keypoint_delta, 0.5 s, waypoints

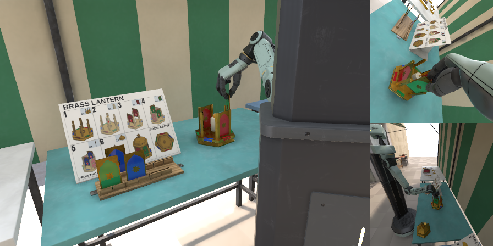R 183 245 1063, -5 96 27, -99 -2 -11, 0, tips 20 47 149, 31 66 150, 9 65 150, -13 51 68. Base. Camera 1240, -2 33 94, 100 6 0

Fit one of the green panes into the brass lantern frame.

R500564499501499501501499501t501511497i499496499m499493497r500499500 B500500500
